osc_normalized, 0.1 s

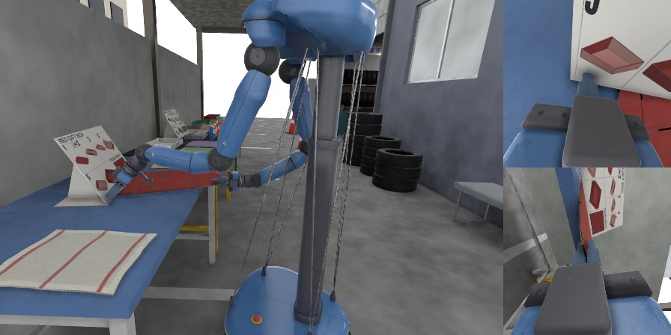R 409 -74 804, 85 53 0, 0 0 100, 7. L 661 324 833, 56 33 -76, 51 -86 0, 0. Base. Camera -207 1075 1232, 33 -91 -26, -94 -35 3

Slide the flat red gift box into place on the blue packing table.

[0.003, 0.003, -0.002, 0.000, 0.000, 0.000, 1.00, 0.000, 0.000, 0.000, 0.000, 0.000, 0.000, 1.00, 0.000, 0.000, 0.000]
